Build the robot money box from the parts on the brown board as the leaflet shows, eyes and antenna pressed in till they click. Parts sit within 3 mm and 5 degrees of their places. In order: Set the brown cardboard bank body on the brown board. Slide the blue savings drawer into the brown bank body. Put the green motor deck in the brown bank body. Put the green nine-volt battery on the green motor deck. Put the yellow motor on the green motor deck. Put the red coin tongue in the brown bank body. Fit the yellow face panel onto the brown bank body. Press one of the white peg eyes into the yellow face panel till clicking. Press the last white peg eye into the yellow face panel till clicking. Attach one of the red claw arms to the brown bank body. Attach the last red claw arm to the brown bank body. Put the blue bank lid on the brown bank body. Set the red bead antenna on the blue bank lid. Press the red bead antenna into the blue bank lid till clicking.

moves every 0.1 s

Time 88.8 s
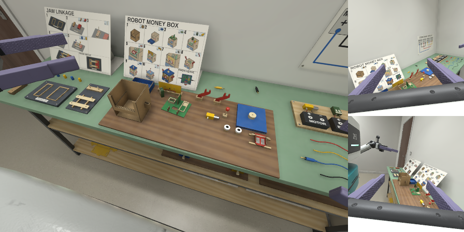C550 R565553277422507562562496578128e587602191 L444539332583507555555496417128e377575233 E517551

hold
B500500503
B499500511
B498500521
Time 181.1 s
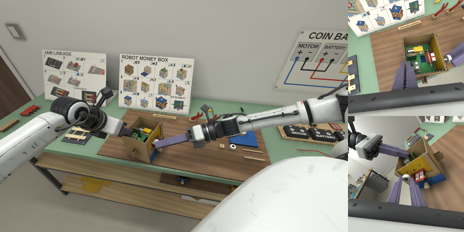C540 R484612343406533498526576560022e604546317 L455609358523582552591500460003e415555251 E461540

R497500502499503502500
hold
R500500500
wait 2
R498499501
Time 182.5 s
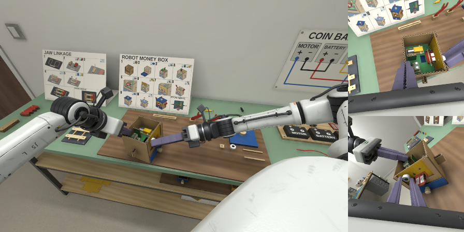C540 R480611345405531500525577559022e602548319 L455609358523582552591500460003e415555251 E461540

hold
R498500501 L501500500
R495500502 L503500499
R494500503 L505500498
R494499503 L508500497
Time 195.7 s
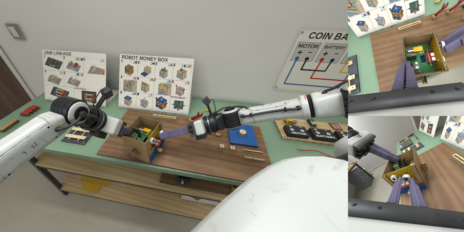C540 R488612355409541508533557575022e604544317 L455609358523582552591500460003e415555251 E461540

R496500502500500502500
R495499502
R495499502
R496500502
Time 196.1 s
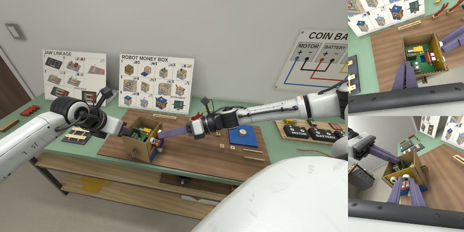C540 R486612356409539508532558575022e603545318 L455609358523582552591500460003e415555251 E461540

R496500502
hold
hold
hold
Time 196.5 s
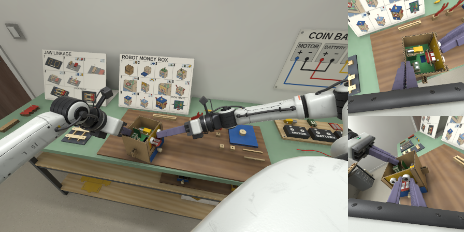C540 R485612356409540508532558575022e603545319 L455609358523582552591500460003e415555251 E461540

R498500501 L502500499
R495500502 L503500498
R494500502 L505500498
R493500502 L508500498
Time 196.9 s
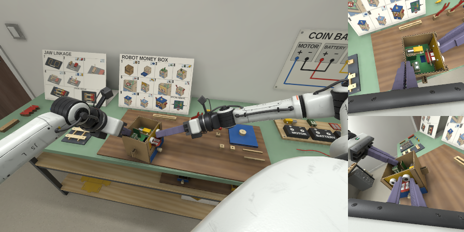C540 R484612357409540508532558575022e602546320 L455609357522582553592501461003e415555251 E461540

R493500502 L511500497
R492500502 L512500497
L512500497
L512500498
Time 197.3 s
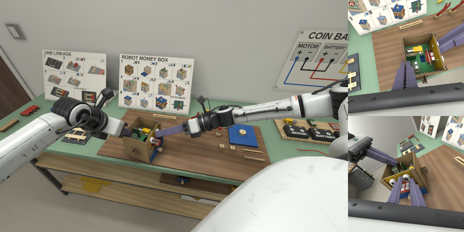C540 R484612357409540508532558575022e601546320 L455609357520582553593501463003e414555251 E461540

R496500500 L509500499
R499500499 L506500501
R501500498 L503500501
R502500498 L501500501
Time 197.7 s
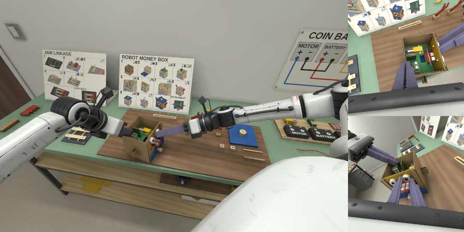C540 R484612357409540509532558575022e602546319 L455609357522582552592500460003e415555251 E461540

R503500498 L500500501
R504500498
hold
hold
hold
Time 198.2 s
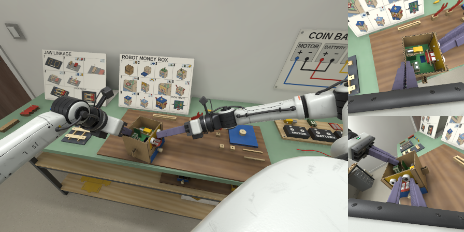C540 R485612356409540509532558575022e603545319 L456609358523582552591500459003e415555251 E461540

R499500500
R498500501500500500510 L498500500500500500517
R498500501500500500506
hold
